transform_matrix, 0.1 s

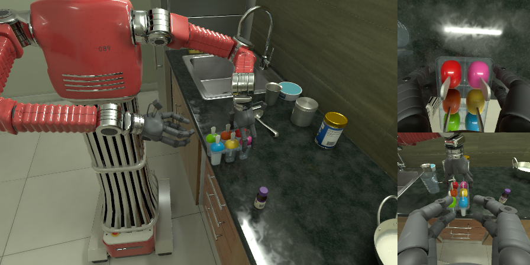R 340 312 1068, -17 91 -38, 98 18 0, 35, tips 18 -26 147, 18 25 147, -18 25 147, -18 -25 147. L 272 531 962, -2 14 -99, 99 17 0, 97, tips 18 58 148, 18 -55 147, -18 -55 147, -18 57 147. Camera 957 257 1591, -75 12 -65, 13 99 3
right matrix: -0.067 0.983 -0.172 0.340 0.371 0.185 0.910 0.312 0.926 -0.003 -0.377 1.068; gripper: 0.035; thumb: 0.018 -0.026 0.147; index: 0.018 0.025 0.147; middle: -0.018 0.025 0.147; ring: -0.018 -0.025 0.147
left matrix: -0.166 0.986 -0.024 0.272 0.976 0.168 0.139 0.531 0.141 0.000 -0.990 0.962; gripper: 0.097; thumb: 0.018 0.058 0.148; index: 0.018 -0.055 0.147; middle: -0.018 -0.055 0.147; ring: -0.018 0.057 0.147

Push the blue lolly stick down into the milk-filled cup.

right matrix: -0.067 0.982 -0.177 0.345 0.371 0.189 0.909 0.289 0.926 -0.005 -0.377 1.081; gripper: 0.055; thumb: 0.018 -0.037 0.147; index: 0.018 0.037 0.147; middle: -0.018 0.037 0.147; ring: -0.018 -0.037 0.147
left matrix: -0.074 0.997 -0.011 0.278 0.987 0.075 0.141 0.533 0.141 -0.001 -0.990 0.965; gripper: 0.083; thumb: 0.018 0.045 0.149; index: 0.018 -0.031 0.147; middle: -0.018 -0.032 0.147; ring: -0.018 0.029 0.147
